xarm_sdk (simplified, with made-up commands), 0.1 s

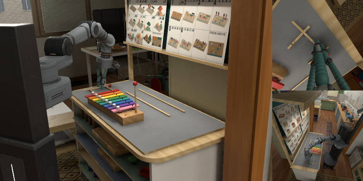R 705 143 30, -3 22 -97, 56 81 17, 13. Base. Camera -839 -883 586, 85 43 -31, 44 -90 -4
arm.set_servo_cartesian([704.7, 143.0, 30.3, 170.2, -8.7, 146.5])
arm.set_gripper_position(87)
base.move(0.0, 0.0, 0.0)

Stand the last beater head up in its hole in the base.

arm.set_servo_cartesian([704.6, 138.9, 42.3, 171.1, -8.4, 145.4])
arm.set_gripper_position(52)
